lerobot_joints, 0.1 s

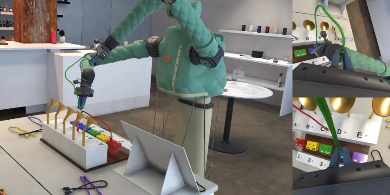R joints 58 60 -74 122 -124 62 -140, 705 -226 221, 41 28 -87, 42 -90 -9, 12. L joints 130 7 -118 119 -118 35 -63, 611 -263 485, 45 -52 -72, -42 -84 35, 12. Torso joints 791. Base. Camera 1687 1411 780, -66 -71 -25, -74 67 6
{"right_j1.pos": 58.3, "right_j2.pos": 60.3, "right_j3.pos": -73.5, "right_j4.pos": 122.5, "right_j5.pos": -123.9, "right_j6.pos": 61.7, "right_j7.pos": -139.8, "right_grip.pos": 11, "left_j1.pos": 129.5, "left_j2.pos": 6.7, "left_j3.pos": -118.1, "left_j4.pos": 119.5, "left_j5.pos": -118.3, "left_j6.pos": 34.7, "left_j7.pos": -62.6, "left_grip.pos": 11, "t1.pos": 790.7, "forward.pos": 0.0, "left.pos": 0.0, "turn_left.pos": 0.0}

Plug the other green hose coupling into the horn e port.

{"right_j1.pos": 57.9, "right_j2.pos": 61.0, "right_j3.pos": -73.3, "right_j4.pos": 122.7, "right_j5.pos": -125.6, "right_j6.pos": 61.2, "right_j7.pos": -138.4, "right_grip.pos": 0, "left_j1.pos": 129.8, "left_j2.pos": 6.0, "left_j3.pos": -119.0, "left_j4.pos": 119.7, "left_j5.pos": -119.6, "left_j6.pos": 35.7, "left_j7.pos": -62.3, "left_grip.pos": 0, "t1.pos": 790.1, "forward.pos": 0.0, "left.pos": 0.0, "turn_left.pos": 0.0}
